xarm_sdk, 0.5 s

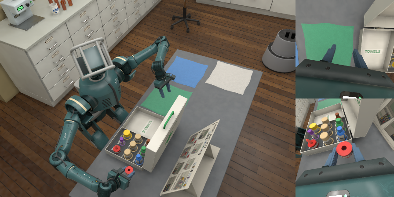R 487 -322 98, -3 84 -55, 100 4 0, 43. L 391 216 165, 26 -3 -96, -11 -99 0, 53. Base. Camera 991 -715 1343, -42 52 -74, 82 56 -8
right.set_servo_cartesian([487.0, -321.6, 98.3, -179.8, -56.8, 92.1])
right.set_gripper_position(329)
left.set_servo_cartesian([391.5, 216.3, 165.1, -180.0, -15.2, -6.4])
left.set_gripper_position(410)
base.move(0.0, 0.0, 0.0)

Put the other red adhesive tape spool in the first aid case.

right.set_servo_cartesian([377.4, -309.4, 116.3, -179.6, -56.8, 90.6])
right.set_gripper_position(252)
left.set_servo_cartesian([391.4, 216.3, 165.1, -179.9, -15.3, -6.4])
base.move(-0.1, 0.2, 0.0)
